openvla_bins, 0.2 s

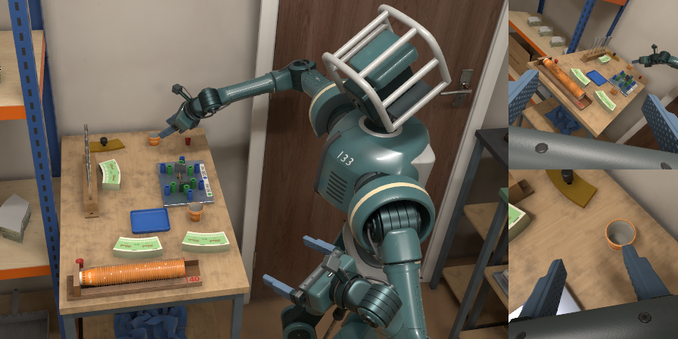R -283 -135 2123, -71 36 61, 26 -66 70, 60. L 69 177 1273, -71 -28 64, 67 -56 49, 110. Base. Camera 1287, 7 -80 -59

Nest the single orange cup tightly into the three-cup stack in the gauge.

122 120 150 119 124 150 139 128 128 128 128 128 128 255 128 128 128
